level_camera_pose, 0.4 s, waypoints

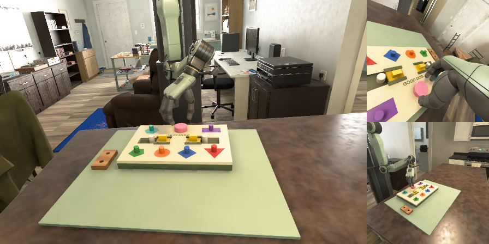R -34 331 774, 0 100 0, -89 0 -46, 58, tips 19 17 149, 31 95 150, 8 95 150, -14 48 79. Base. Camera 426, -3 41 91, 100 7 0
R491583443500600500411500454058t500500500i500500500m500500500r500500500 B500500500

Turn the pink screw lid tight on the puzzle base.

R491568443500600500429500430059
